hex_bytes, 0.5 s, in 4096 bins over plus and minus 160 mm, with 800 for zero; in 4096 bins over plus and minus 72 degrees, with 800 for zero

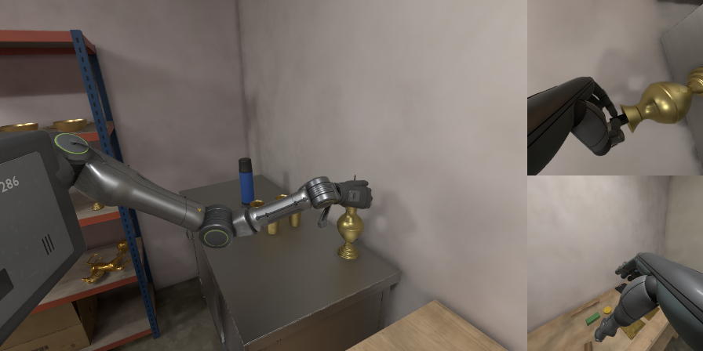R 83 153 -27, 57 66 50, 81 -33 -49, 114, tips 18 -13 147, 25 124 148, 5 125 149, -15 125 145, -33 123 122. L 301 412 845, 20 37 91, -97 -6 24, 0, tips 22 -41 128, 22 -65 130, 8 -53 77, -12 -51 69, -26 -49 62. Camera 653, -2 34 94, 100 5 0

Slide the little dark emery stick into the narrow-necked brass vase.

80080080080080080000080080080080080080080080080080080080080080080081380280A800800800FFF800800800800800800800800800800800800800800800
